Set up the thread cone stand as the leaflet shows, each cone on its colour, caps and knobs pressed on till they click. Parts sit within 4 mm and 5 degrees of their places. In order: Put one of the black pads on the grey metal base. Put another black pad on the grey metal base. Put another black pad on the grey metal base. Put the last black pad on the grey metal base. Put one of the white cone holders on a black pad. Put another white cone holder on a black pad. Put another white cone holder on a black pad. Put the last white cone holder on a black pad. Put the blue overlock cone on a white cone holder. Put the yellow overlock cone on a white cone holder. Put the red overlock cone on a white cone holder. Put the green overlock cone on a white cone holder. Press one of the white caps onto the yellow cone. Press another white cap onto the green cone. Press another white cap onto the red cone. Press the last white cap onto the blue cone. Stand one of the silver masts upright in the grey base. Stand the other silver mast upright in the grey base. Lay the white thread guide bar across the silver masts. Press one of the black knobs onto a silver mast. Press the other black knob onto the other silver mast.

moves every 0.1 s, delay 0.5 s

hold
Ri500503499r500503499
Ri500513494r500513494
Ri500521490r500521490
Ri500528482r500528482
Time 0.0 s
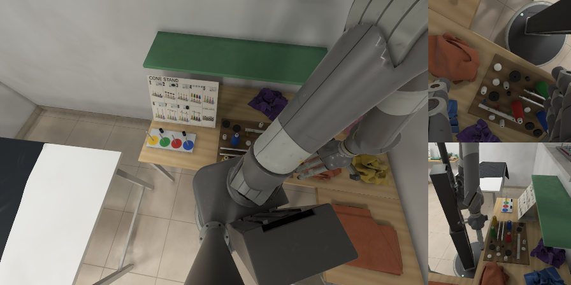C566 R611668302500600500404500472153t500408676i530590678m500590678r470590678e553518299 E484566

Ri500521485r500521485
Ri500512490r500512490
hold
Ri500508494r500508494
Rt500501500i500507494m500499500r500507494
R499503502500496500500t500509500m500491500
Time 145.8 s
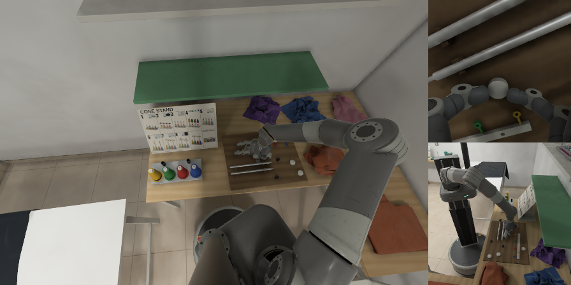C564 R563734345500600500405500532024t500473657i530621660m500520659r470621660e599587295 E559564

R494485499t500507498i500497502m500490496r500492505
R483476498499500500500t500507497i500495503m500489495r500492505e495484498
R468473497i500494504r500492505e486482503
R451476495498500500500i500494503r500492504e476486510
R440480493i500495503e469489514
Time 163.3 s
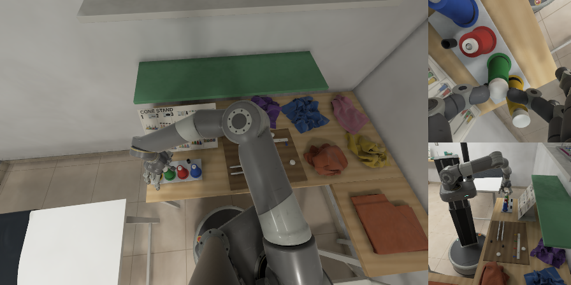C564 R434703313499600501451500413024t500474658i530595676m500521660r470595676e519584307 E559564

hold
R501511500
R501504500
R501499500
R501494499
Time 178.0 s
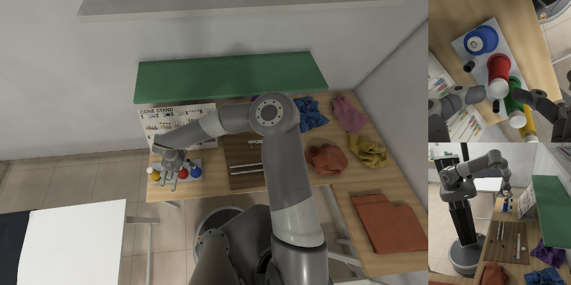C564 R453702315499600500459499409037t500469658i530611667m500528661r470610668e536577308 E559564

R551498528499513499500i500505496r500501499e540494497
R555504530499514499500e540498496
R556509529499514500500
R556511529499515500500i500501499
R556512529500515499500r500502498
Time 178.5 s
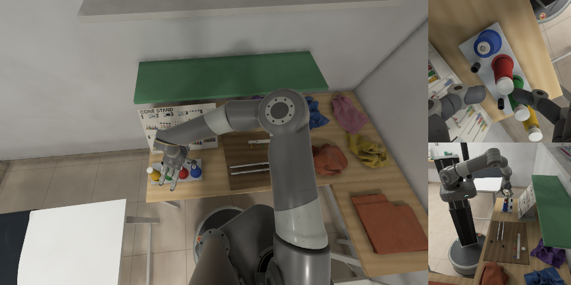C564 R458696318499600500454499411038t500468658i530621660m500529660r470624658e542574307 E559564

R555513528500515499500e533507494
R555514528501515500500e533509494
R556514528501515500500e530508493
R556513526501515500500e529508492
R556513526502515500500e528510491
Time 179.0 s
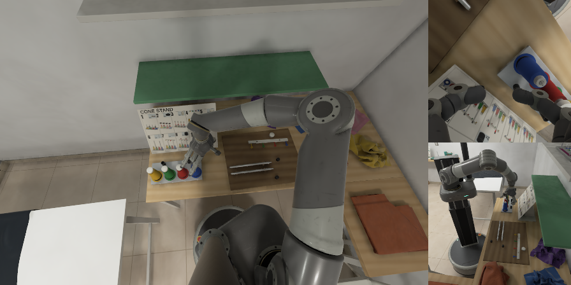C564 R488698334499600498432498427038t500468658i530625656m500529660r470623658e564573304 E559564

R557513526503515500500e526510491
R557513525503515500500e525511491
R557512525503515501500e524512491
R557513524503515501500e523512490
R557513523504515500500e521514491
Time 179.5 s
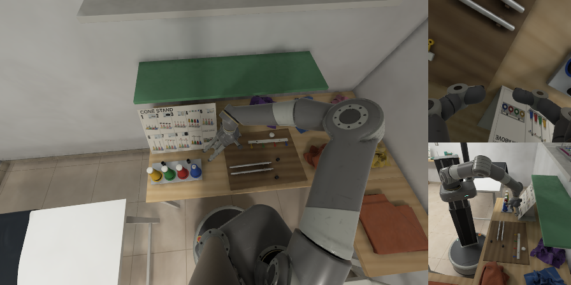C564 R519706350498600499414498449038t500468658i530625657m500529660r470623659e582577301 E559564

R558512524505515500500e520515491
R558512523505515500500e518516492
R557512522505515500500e516516492
R554511521505514499500e513517494
R550510518505513499500
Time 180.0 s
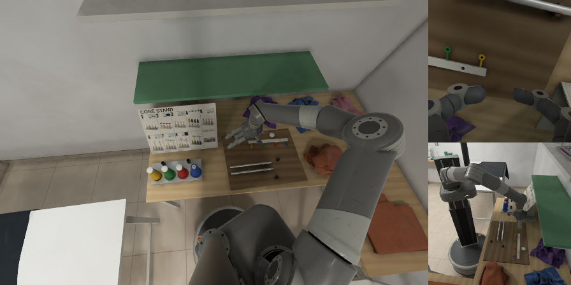C564 R551713364497600504403498476038t500468658i530625657m500529660r470623659e596584296 E559564

R537507513504510499500
R524504508503506499500
R510501505502503500500
R502501501501501500500
R499500500
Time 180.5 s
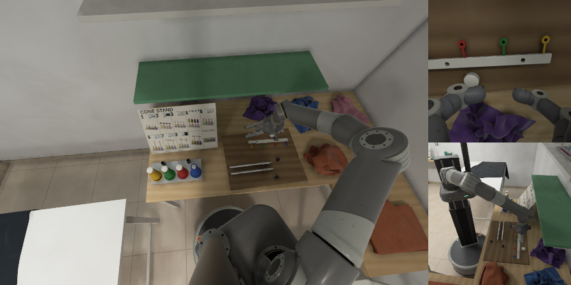C564 R582720377500599513400499505038t500468658i530625657m500529660r470623659e606594291 E559564

hold
hold
hold
hold
R499500499
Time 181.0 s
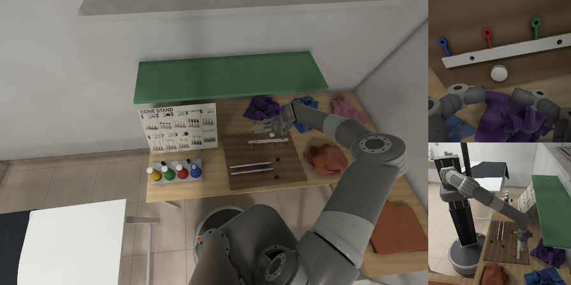C564 R595722381501599517401499516038t500468658i530625657m500529660r470623659e608597290 E559564

hold
hold
R500500500
hold
R500508500
R500521500
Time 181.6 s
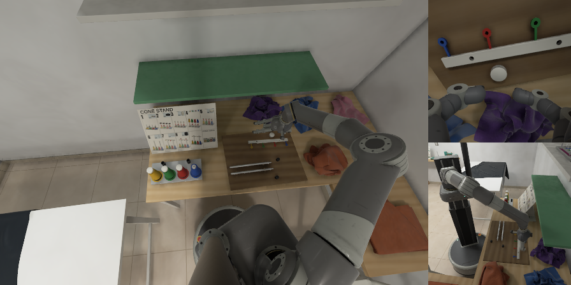C564 R594722381502599517401499516038t500468658i530625657m500529660r470623659e608597290 E559564

R500527500
R501523500
R501515500
R500506500
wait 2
Rt500509500m500492500r500502498
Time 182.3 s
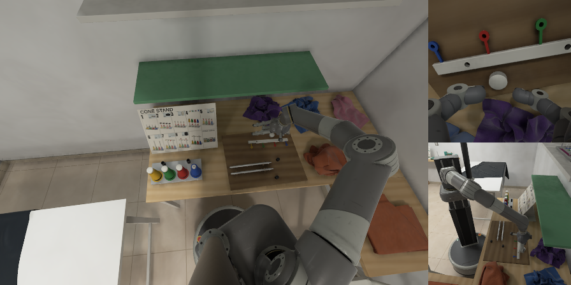C564 R594730381501599517401499516038t500468658i530625657m500529660r470623659e607602292 E559564

Rt500512500m500488500
Rt500512500m500488500
Rt500509500m500495500
Rt500498499i500499501m500497498r500502498
Rt500499497i500495504m500493496r500499500
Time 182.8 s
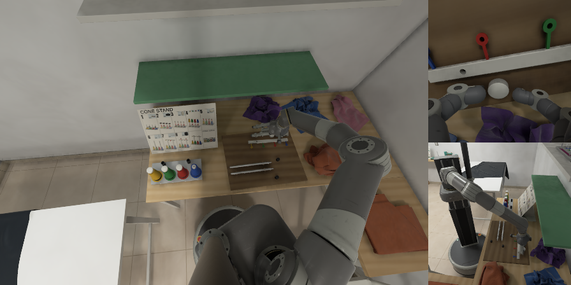C564 R594734381502599517401499516038t500468658i530625657m500529660r470623659e606605292 E559564

Rt500501496i500493506m500489494r500495504
Ri500493506m500491496r500493506
Rt500507497i500492506m500490496r500494505
Ri500492506r500495503
Ri500492506r500495503
